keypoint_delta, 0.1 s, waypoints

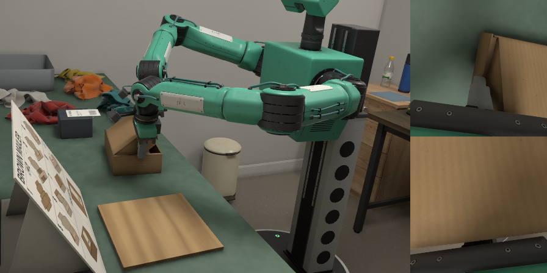R -126 499 1314, 9 100 3, -33 0 94, 0. L -146 501 1150, -9 97 23, -31 -24 92, 0. Base. Camera 1395, 3 35 94, 100 -8 0

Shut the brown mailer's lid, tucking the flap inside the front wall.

R496509498504500503505499503 L499518503503501497503500497 B500500500
